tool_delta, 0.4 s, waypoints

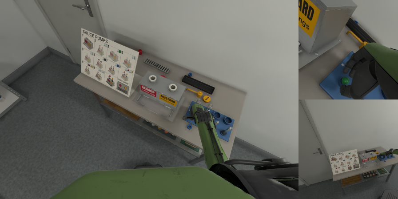R 267 825 361, 0 100 0, 26 0 97, 26, tips 15 27 124, 24 67 126, 6 67 125, -10 40 66. Base. Camera 865, 0 87 50, 100 0 0

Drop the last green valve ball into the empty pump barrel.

R500500504499499499495t500503501i500494500m500496501r500500500 B500500500
